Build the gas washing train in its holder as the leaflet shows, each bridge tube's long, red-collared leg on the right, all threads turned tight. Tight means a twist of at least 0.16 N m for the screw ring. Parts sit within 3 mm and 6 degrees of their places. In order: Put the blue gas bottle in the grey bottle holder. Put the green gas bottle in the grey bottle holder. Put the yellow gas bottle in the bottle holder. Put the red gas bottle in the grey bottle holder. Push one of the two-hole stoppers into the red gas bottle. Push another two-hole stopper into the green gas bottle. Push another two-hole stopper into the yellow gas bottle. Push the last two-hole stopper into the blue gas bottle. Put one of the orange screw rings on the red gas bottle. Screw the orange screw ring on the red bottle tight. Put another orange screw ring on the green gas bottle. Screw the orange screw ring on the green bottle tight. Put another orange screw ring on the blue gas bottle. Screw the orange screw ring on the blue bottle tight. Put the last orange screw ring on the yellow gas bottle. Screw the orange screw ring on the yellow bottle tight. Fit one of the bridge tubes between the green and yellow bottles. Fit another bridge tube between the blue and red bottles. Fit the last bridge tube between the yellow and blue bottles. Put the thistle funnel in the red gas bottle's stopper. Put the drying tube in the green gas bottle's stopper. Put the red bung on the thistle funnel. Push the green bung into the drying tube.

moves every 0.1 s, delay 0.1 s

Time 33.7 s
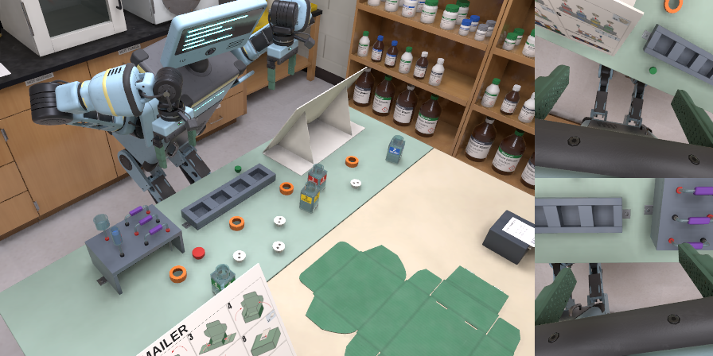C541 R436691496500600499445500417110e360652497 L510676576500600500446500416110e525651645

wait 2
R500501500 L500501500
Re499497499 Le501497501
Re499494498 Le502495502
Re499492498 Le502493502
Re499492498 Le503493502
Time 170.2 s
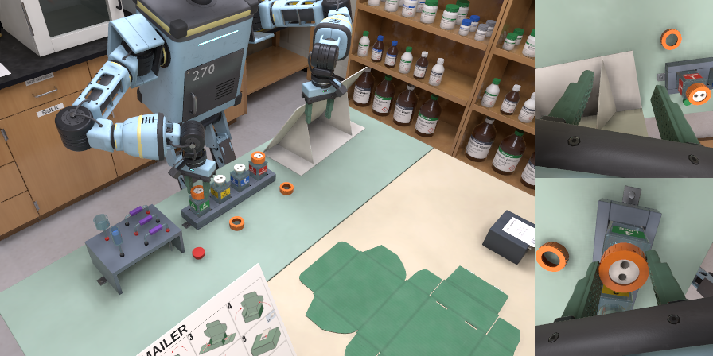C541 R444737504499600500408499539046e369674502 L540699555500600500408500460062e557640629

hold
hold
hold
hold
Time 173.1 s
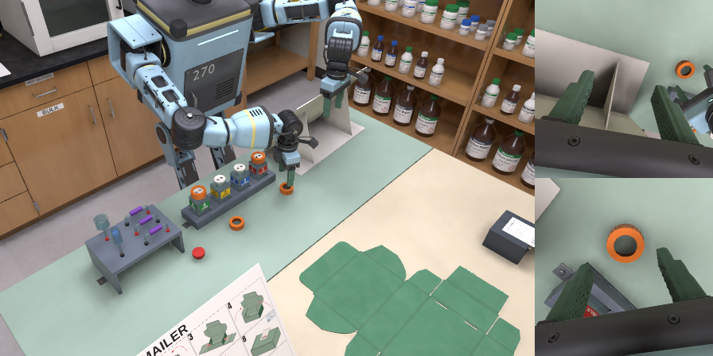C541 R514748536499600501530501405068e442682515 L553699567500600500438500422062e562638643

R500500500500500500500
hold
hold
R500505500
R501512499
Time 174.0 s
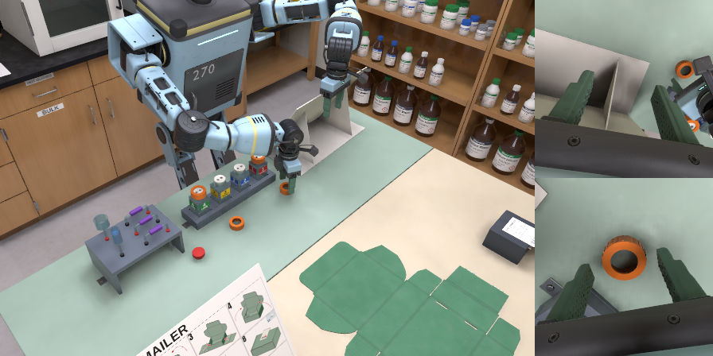C541 R515757535499600500531500405068e443686518 L553699567500600500438500422062e562638643

R500509500
R500504501
hold
R500500500
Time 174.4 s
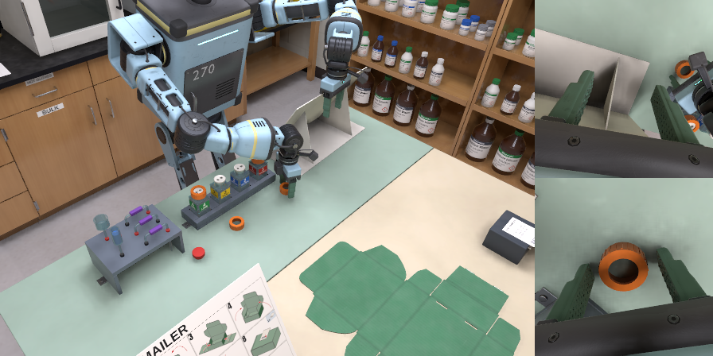C541 R515761535499600500531500405068e443689519 L553699567500600500438500422062e562638643

R500500499500500500460
R500500500500500500460
R500500500500500500460
R500500500500500500460
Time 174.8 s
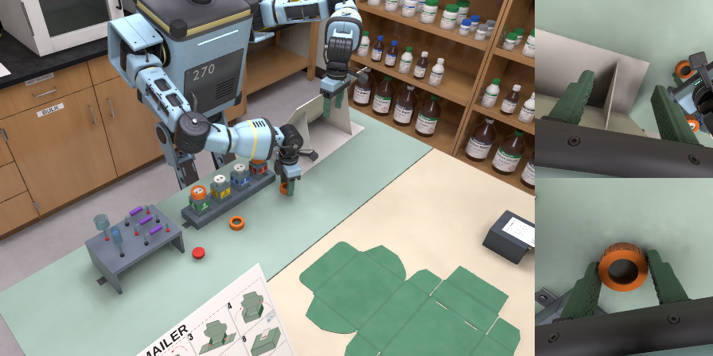C541 R515761535499600500531500405046e443689519 L553699567500600500438500422062e562638643

R500500500500500500490
R500500500500500500490
R500500500500500500490
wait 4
R500493500
R499486500500499500500
R496475500500494500500e496485490
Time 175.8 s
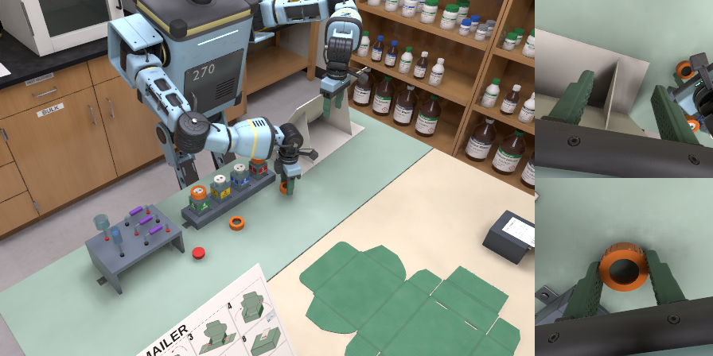C541 R515759535499600499531500405046e443688519 L553699567500600500438500422062e562638643

R491467499500488500500e493480486
R485458499500479500500e487476483
R480452499500471501500e484474482
R477453499500467501500e482473482
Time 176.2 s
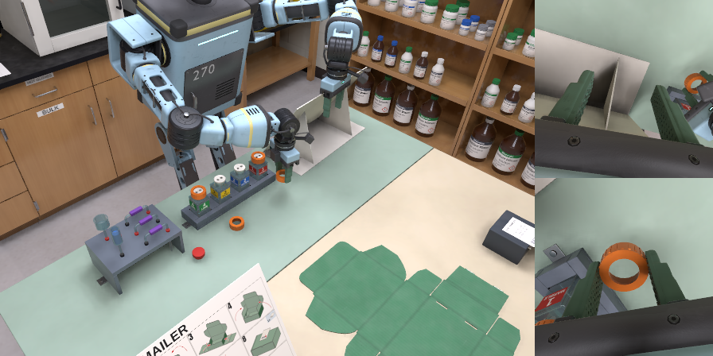C541 R511743535500600499553499415046e439680513 L553699567500600500438500422062e562638643

R476459499501465501500
R475471499501463501500
R473483499500461501500
R472492499500460500500
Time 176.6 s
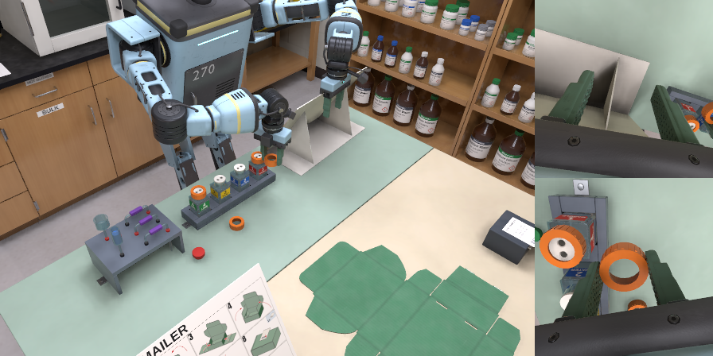C541 R500728534499600500589501454046e431671506 L553699567500600500438500422062e562638643

R472493498500459500500
R473494499500459500500e477491491
R473494499500459501500
R473494499500459501500
